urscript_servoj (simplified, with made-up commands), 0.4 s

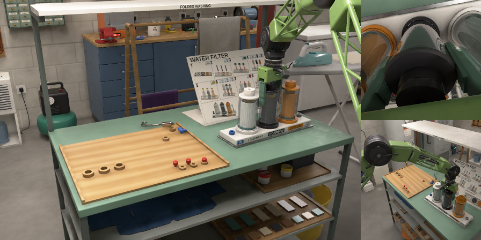R joints 10 41 80 0 58 150, 954 -163 130, 0 0 -100, -33 94 0, 73. Torso joints 546. Base. Camera -223 540 592, 89 -26 -38, -28 -96 0
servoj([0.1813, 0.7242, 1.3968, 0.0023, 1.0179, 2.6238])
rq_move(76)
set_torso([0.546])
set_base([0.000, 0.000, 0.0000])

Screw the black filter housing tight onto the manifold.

servoj([0.1805, 0.7256, 1.3994, -0.0033, 1.0163, 2.7946])
rq_move(45)
set_base([0.000, 0.000, 0.0003])
